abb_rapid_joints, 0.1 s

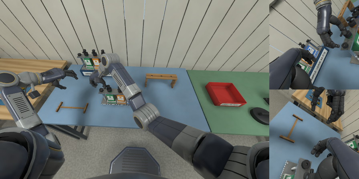R joints -43 61 5 48 18 -80 -37, 493 251 175, 0 -1 -100, 22 98 -1, 49, tips 17 13 125, 23 77 125, 7 78 125, -10 40 66, -21 39 59. L joints 69 41 -25 92 71 -95 -58, 471 413 225, 34 -8 -94, -73 61 -31, 70, tips 15 -4 124, 24 -89 126, 6 -89 125, -10 -40 66, -21 -39 60. Torso joints 609. Base. Camera 107 7 662, 60 3 -80, 5 -100 0
T_ROB_R: MoveAbsJ [-42.8,61.1,4.7,48.2,17.7,-79.6,-36.7], vmax, fine, tool0;
T_ROB_R: g_MoveTo 49.5;
T_ROB_R: Set_thumb [17.4,12.9,124.7];
T_ROB_R: Set_index [23.3,77.2,125.1];
T_ROB_R: Set_middle [6.8,77.5,125.3];
T_ROB_R: Set_ring [-9.7,40.2,66.1];
T_ROB_R: Set_little [-21.0,39.2,59.1];
T_ROB_L: MoveAbsJ [68.6,40.6,-25.5,91.9,70.5,-95.0,-57.5], vmax, fine, tool0;
T_ROB_L: g_MoveTo 70.1;
T_ROB_L: Set_thumb [15.2,-4.1,124.3];
T_ROB_L: Set_index [23.7,-89.1,125.7];
T_ROB_L: Set_middle [6.5,-89.4,125.1];
T_ROB_L: Set_ring [-9.7,-40.4,65.7];
T_ROB_L: Set_little [-21.3,-39.2,59.6];
Set_torso [608.9];
Set_base [0.0,0.0,0.0];

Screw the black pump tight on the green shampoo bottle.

T_ROB_R: MoveAbsJ [-40.5,64.6,5.3,41.4,20.1,-78.1,-42.8], vmax, fine, tool0;
T_ROB_R: g_MoveTo 45.0;
T_ROB_R: Set_thumb [16.3,18.0,124.2];
T_ROB_R: Set_index [23.3,77.3,125.1];
T_ROB_R: Set_middle [6.7,76.9,125.4];
T_ROB_R: Set_ring [-9.8,40.2,65.8];
T_ROB_R: Set_little [-21.1,39.3,58.9];
T_ROB_L: MoveAbsJ [68.5,40.6,-25.5,92.0,70.5,-95.0,-57.5], vmax, fine, tool0;
T_ROB_L: g_MoveTo 70.4;
T_ROB_L: Set_thumb [15.3,-4.3,124.4];
T_ROB_L: Set_index [23.7,-89.1,125.6];
T_ROB_L: Set_middle [6.3,-89.5,124.8];
T_ROB_L: Set_ring [-9.7,-40.4,65.9];
T_ROB_L: Set_little [-20.7,-39.2,58.9];
